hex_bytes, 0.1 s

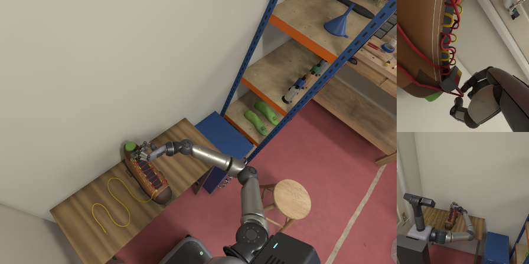R -117 817 399, -90 0 43, -43 0 -90, 4, tips 14 27 90, 15 52 92, 5 36 62, -8 34 55. Base. Camera 1043, 14 84 52, 99 -17 0

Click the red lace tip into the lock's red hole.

800800800800800800F128008008008067F1800800800800800800800800800800
